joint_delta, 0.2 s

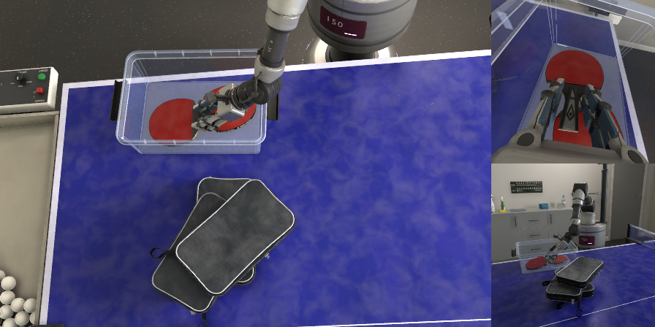R joints 7 57 95 -90 38 -42, 607 -229 61, 30 -66 -69, -91 -41 0, 43. Torso joints 23. Camera 1091 305 1441, -28 -24 -93, -46 89 -10

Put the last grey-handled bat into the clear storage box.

R500469513523501471540
